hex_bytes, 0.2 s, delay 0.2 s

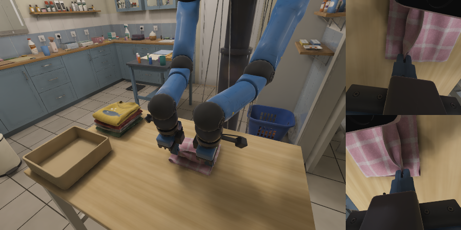R -15 442 461, 12 97 23, -45 26 -86, 3. L 103 442 402, 12 97 23, 45 -26 86, 3. Base. Camera 1284, -3 53 85, 100 5 0

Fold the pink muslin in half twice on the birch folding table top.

7F580C813800800800FFD8057DF811800800800FEC800800800
